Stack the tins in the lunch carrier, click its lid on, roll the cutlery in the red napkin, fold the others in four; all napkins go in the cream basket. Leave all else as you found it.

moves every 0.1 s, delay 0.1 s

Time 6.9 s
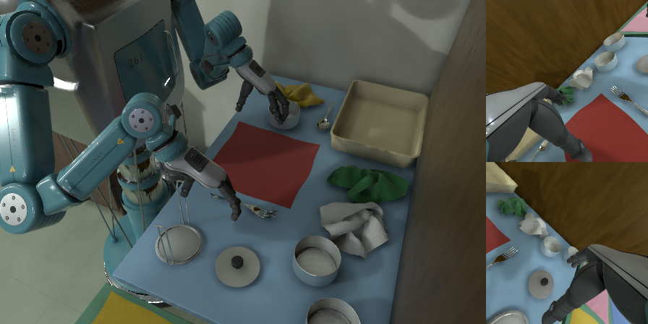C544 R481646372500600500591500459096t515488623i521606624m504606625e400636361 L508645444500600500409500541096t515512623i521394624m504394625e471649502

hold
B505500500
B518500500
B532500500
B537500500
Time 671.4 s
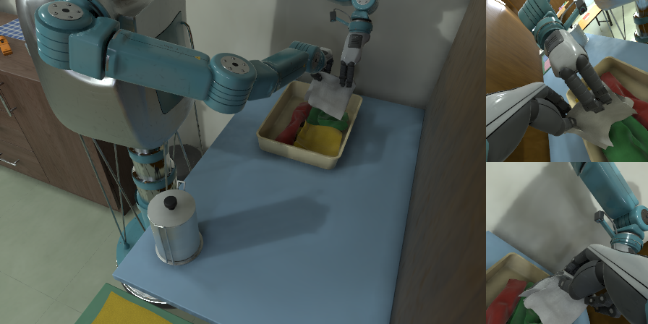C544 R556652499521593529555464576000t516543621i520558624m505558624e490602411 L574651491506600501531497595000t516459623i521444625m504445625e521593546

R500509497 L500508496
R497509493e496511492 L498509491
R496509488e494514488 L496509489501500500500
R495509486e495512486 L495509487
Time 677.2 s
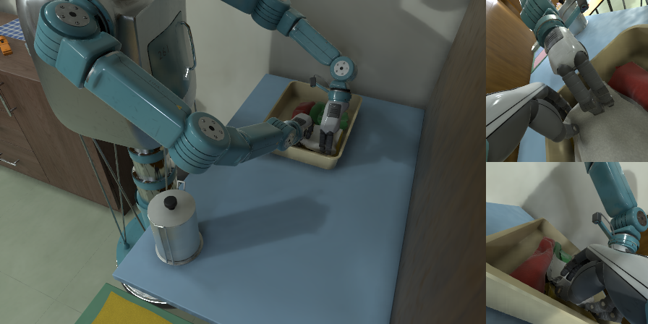C544 R541686466523593530555462574021t515529625i521565625m504565625e477619385 L559686459507600501531497595021t515471624i521435626m504435625e517611524

R498493493 L497494493
R496492493 L497491493
R496489494 L497488493
R497485494499500501500 L498485494
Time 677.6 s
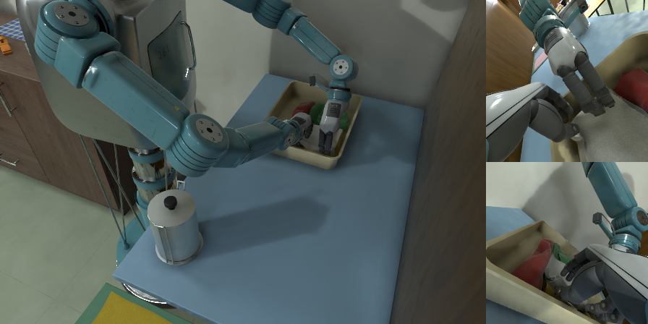C544 R540683463522593530555462575021t515529625i521565625m504565625e476617381 L558682456506600501531497595021t515471624i521435626m504435625e518610523

R498482495 L498482496
R498478494498501501500 L499478499e506486510
R496475491497502502500t500498500i500501500m500502500e496493486 L501475503500501500500t500501500i500499500m500498500e507484511
R494473486497503502500e495490482 L504474510
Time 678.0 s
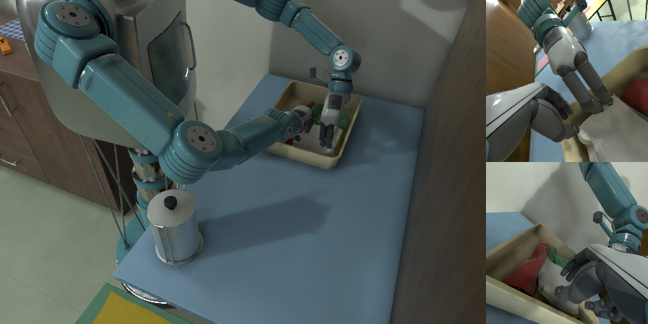C544 R539673460520594527556466575022t515529625i521565625m504565625e473616374 L557673455507600501532496595021t515471624i521435626m504435625e520604527

R493473481497504503500t500498500i500502500m500502500e492490480 L507475516t500503500i500498500m500497500
R491475477497505503500t500498500i500502500m500502500 L509476523499501500500
R490475474496506503500t500498500i500502500m500502500 L511478527500502500500t500503500i500498500m500498500
R489476471496506503500t500497500i500503500m500503500 L512481529i500498500
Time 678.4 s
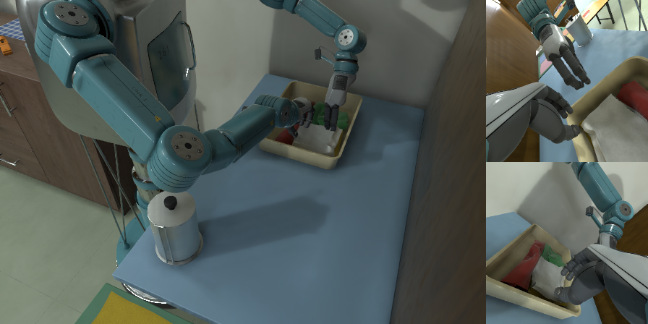C544 R536663452519596522562471573026t515526625i521567625m504567625e470613368 L560663463507600501533497594026t515474624i521433626m504432625e521600533

R488478470497507503500 L512485528500502500500t500502500m500498500
R487481469498507503500t501496500i500504500m500503500 L512491528501502500500m500499500
R487482468499507502500t501498500i500502500 L512496528501502500500i500499500m500499500
R487484466499507502500t500496500i500503500m500503500 L511500527501502500500
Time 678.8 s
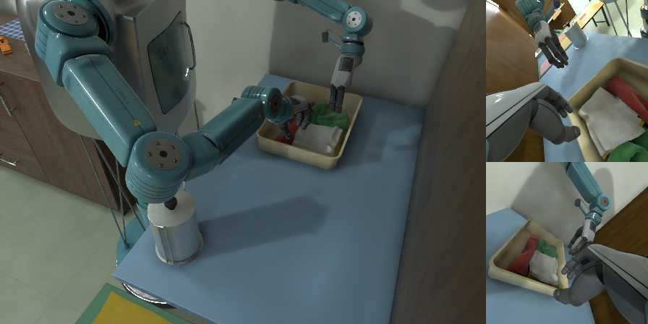C544 R530653437517597516571476566034t515523625i521571625m504571625e461607355 L566658476507600501536496593030t515476624i521431626m504431625e521596541

R487485466499507502500t500498500 L511503526502501500500t500501500
R488487470499507501500t500496500i500504500m500504500 L510504524502501499500e500497505
R490489474499506501500 L508504521e500497505
R493493482499504501500i500502500m500502500 L506502515
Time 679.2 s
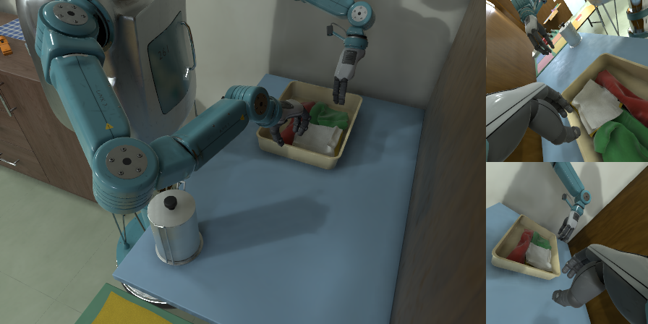C544 R525648425517598513577478559039t515520625i521574625m504574625e453603348 L570659486508600503537494593031t515476624i521431626m504431625e521596543

R496495489 L504501509501500500500
R498498495 L502501504
hold
R500500500
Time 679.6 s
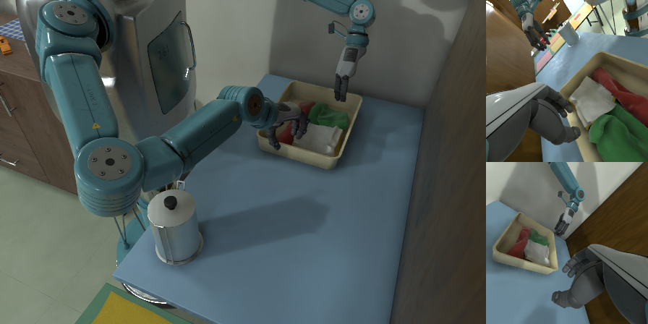C544 R523646420517598512579479558042t515518625i521575625m504575625e449601345 L571659489508600504537493593031t515476624i521431626m504430625e521596544

L500500500
hold
L501501501500499500500
L501503503499498500500
L503506507498495500500
L504509509498492499500t500499500
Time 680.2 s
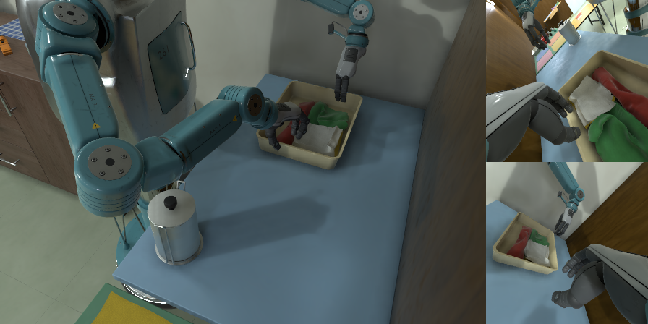C544 R523646420517598512579479558042t515518625i521575625m504575625e449600345 L572661490508600503534495594031t515476624i521431626m504430625e520597545

L505511511498490499500
L505512512497489499500i500501500
L506513513497489499500m500501500
L506514513497489499500m500499500
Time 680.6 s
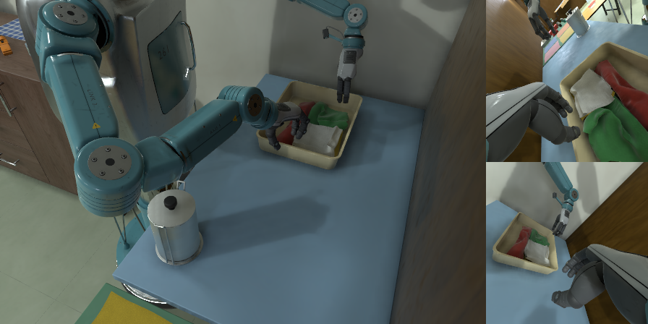C544 R523646420517598512579479558042t515518625i521575625m504575625e449600345 L574665495509600501521497598030t515475624i521431626m504430625e518599549

L506514512498490499500t500499500m500501500
L505515511498491499500
R500500500500501500500 L505517511498493499500
L504520510499496500500
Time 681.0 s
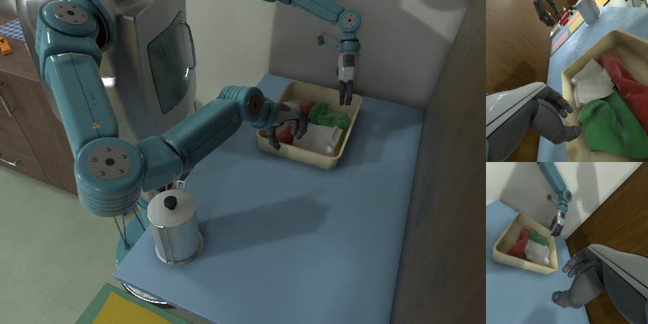C544 R523646420517598512579479558042t515518625i521575625m504575625e449600345 L576672500510599499507500600028t515475624i521432626m504431625e516602553

L504520507
L503517505
L501512504
L501507503
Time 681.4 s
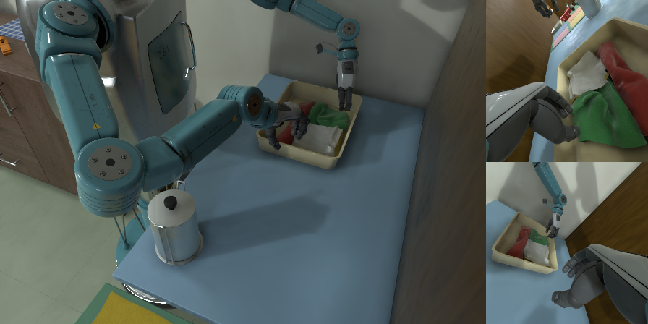C544 R523646420517598512580479557042t515518625i521575625m504575625e449601345 L578679503510600499505501600028t515475624i521432626m504431625e515607550

L501504501
hold
hold
hold
L500502500
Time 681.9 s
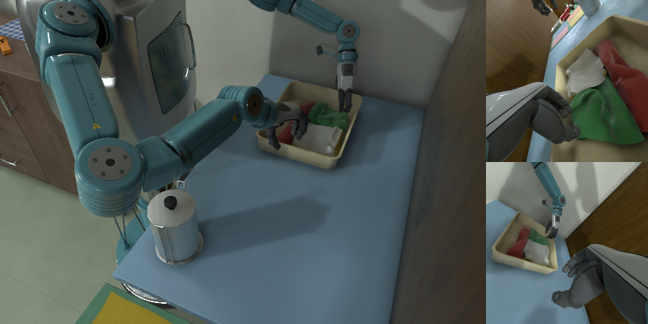C544 R523646420517598512579479557042t515518625i521575625m504575625e449601345 L578681503510599499505501600028t515475624i521432626m504431625e515608548

L500505500
L500509500
L500511500
L500511499
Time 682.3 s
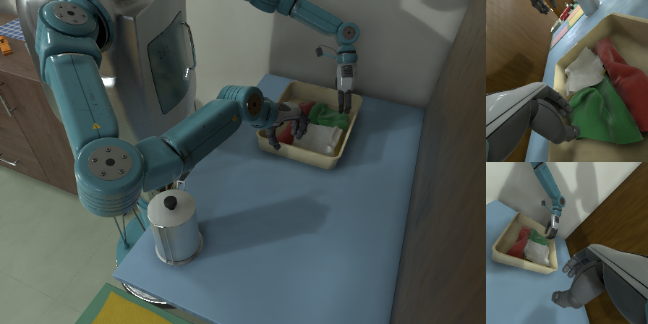C544 R523646420517598512579479557042t515518625i521575625m504575625e449601345 L578683503510599499504501600028t515475624i521432626m504431625e515609547

L501511500
L501509499500499499500
L500507500
L500504500500500500500
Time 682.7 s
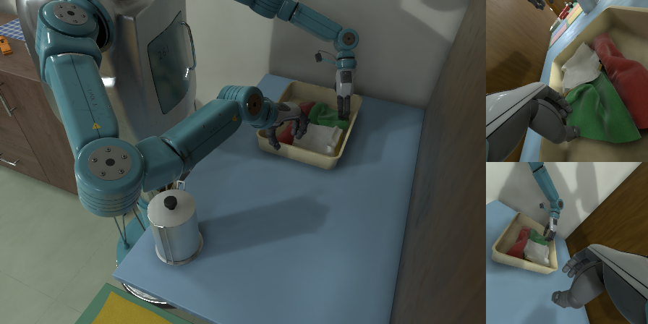C544 R523646420517598512579479557042t515518625i521575625m504575625e449601345 L578688503511599499504501600028t515475624i521432626m504431625e515611543

hold
hold
hold
hold
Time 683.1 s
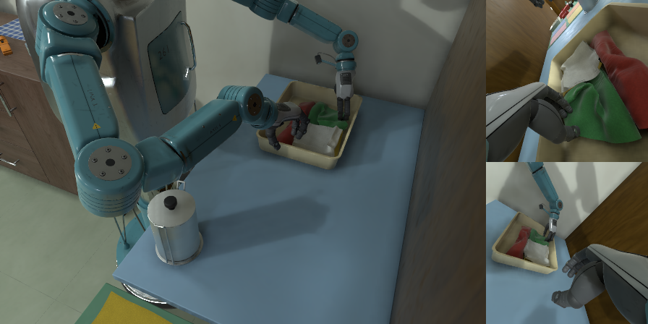C544 R523646420517598512579479557042t515518625i521575625m504575625e449601345 L578688503511599499504501600028t515475624i521432626m504431625e515611542

L500501500
L500502500
L499503500
L500503500
L500503500
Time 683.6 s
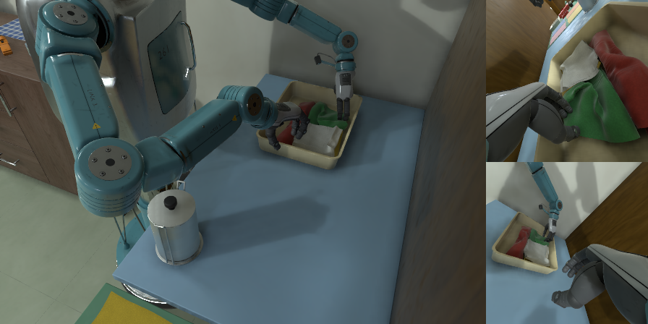C544 R523646420517598512579479557042t515518625i521575625m504575625e449601345 L578689503511599499504501600028t515475624i521432626m504432625e515612541

L500503500t500498500i500502500m500502500
Lt501493499i500506499
Lt501485496i500511497m500503499
Lt502481494i500513496m500506498
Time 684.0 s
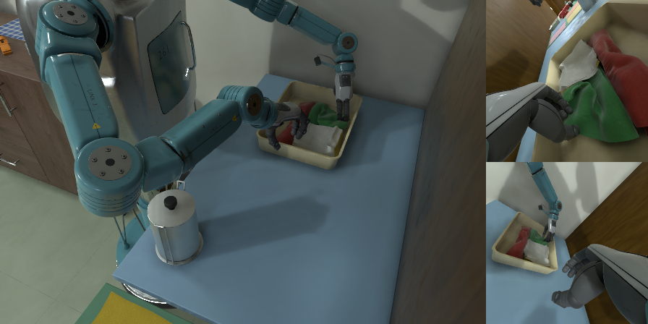C544 R523646420517598512579479557042t515518625i521575625m504575625e449601345 L578690503511599499504501600022t516471624i521435625m504434625e515612540

L500501500t501489497i500507498m500504499
L500502500t500500501i500501500m500501500
L500503500t499506503i500497502
L500503500t499507503i500497502m500499501
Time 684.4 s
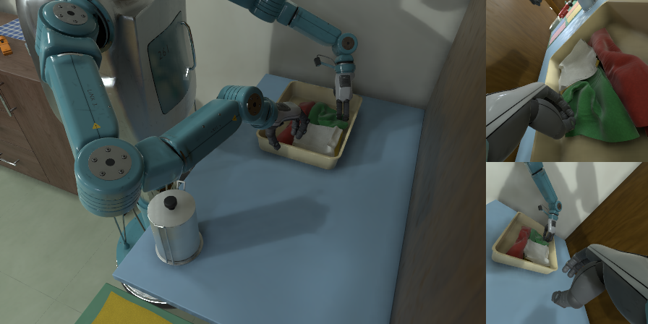C544 R523646420517598512579479557042t515518625i521575625m504575625e449601345 L578691503511599499504501600004t516459621i521444623m504438624e515612539

L500503500m500500501
Lt499504501m500501501
L500503500
hold
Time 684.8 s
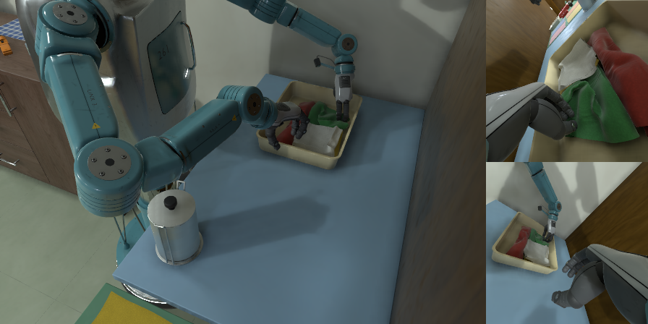C544 R523646420517598512579479557042t515518625i521575625m504575625e449601345 L578691503511599498504501600009t516464623i521443624m504438625e515613538

Lt500502501i500497501
Lt500502501
Lt500502501
Lt500503500i500496501m500499500
Lt500504501i500494502
L500503501t500505501i500493502m500498501
Lt500503501i501494502m500500501
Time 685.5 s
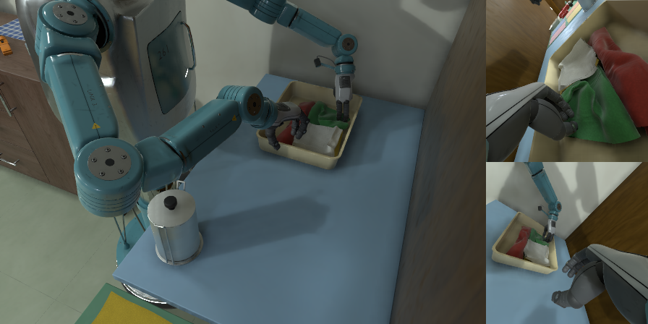C544 R523646420517598512579479557042t515518625i521575625m504575625e449601345 L578691503511599498504501600012t516467624i521442624m504437625e516613537

Lt499503501i501494502
Lt499500501i501497502m500503500
Lt500494499i500501500m500502499
Lt501486496i500506498m500505498
L500503500500500500500t502477491i499512495m500508496
Lt503478491i499513495m500508497
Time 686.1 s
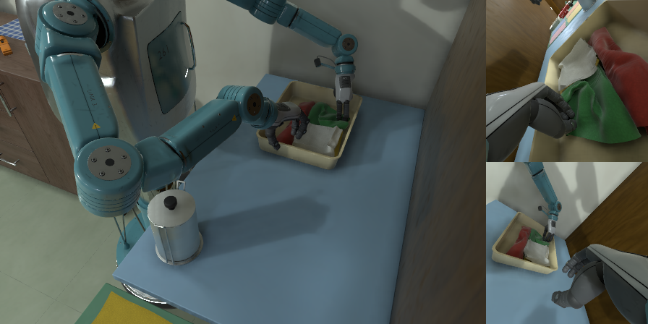C544 R523646420517598512579479557042t515518625i521575625m504575625e449601345 L578691503511599498504501600001t516459622i521445623m504441624e516613537

L499502501i499511496m500506498
L499502501500500500500t503485493i499512495
L500503501t504484492m500503499
L500503501i499513494m500504499
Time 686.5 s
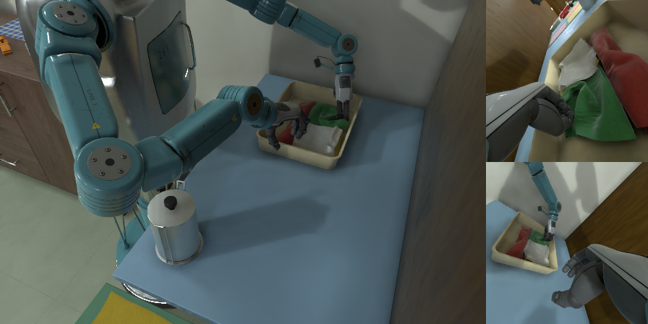C544 R523646420517598512579479557042t515518625i521575625m504575625e449601345 L578692503510599498504502600000t514453620i520447623m504447622e515613537

L500503501500500500500t504484492
hold
Lt505483492i501514494
hold
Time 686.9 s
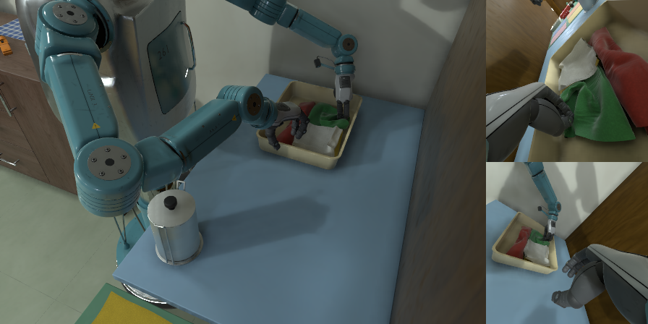C544 R523646420517598512579479557042t515518625i521575625m504575625e449601345 L579692503511599497504503600000t513453620i520447623m504448623e516613536

L500500500500500500500t502507504i501496502m500498503
Lt501505504i498499502m500500502
Lm500502502
L500502500t501500502i499502501m500504501
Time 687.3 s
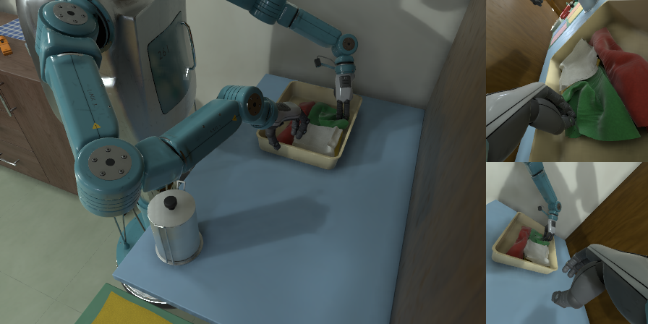C544 R523646420517598512579479557042t515518625i521575625m504575625e449601345 L579691503510599497504503600000t514456623i522447625m504447625e516613537

Lt501498501i500503500m500505500
Lt501497500i500504500m501505499
Lt501496500i500505499
hold
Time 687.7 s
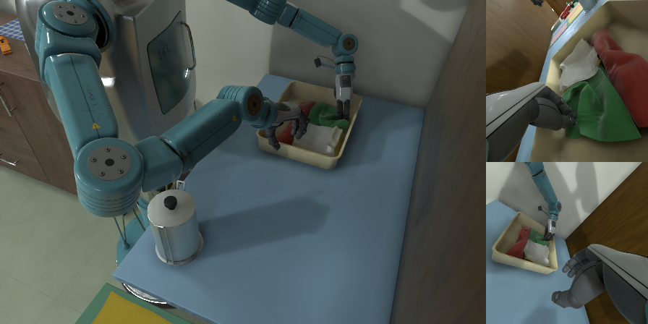C544 R523646420517598512579479557042t515518625i521575625m504575625e449601345 L579691503511599497504503600000t514456625i522448626m504450626e516613536

Lt502489496i499508497m500505498
Lt502490496i499506497
Lt501498498i499502498m500500498
Lt501504499i500497499m500495499
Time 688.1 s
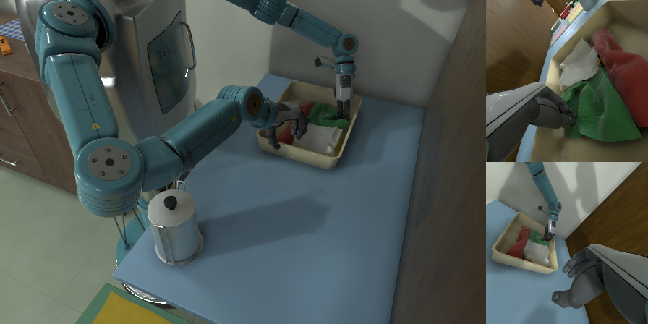C544 R523646420517598512579479557042t515518625i521575625m504575625e449601345 L579691503511599497504503600000t514455625i522449625m504451626e516613536

Lt501506500i500496500m500494500
Lt501507500i500495501m500496500
Lt502506501i499496501
Lt501497501i500502501m500506500
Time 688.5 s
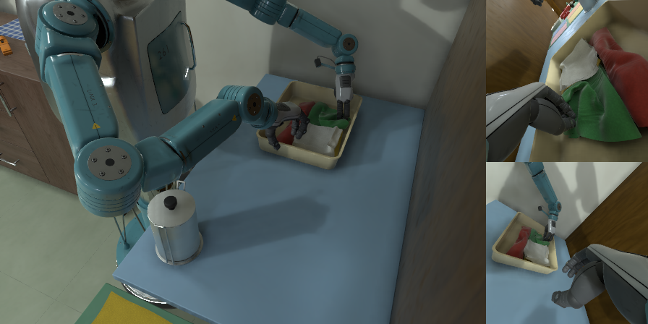C544 R523646420517598512579479557042t515518625i521575625m504575625e449601345 L579691503511599497504503600000t514460624i521447625m504445625e516613536

Lt501497501m500505500
Lt500496500i500503500m500506499
Lt500494499i500505499m501505499
Lt501493498m501502499
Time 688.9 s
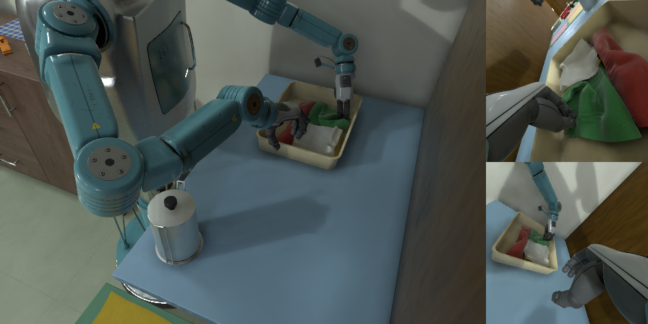C544 R523646420517598512579479557042t515518625i521575625m504575625e449601345 L579691503511599497504503600000t515459625i521449625m504451625e516613536

Lt502483493i499510495m501505497
Lt504472487i498517492m501509495
Lt504471486i497518491m501510495
hold
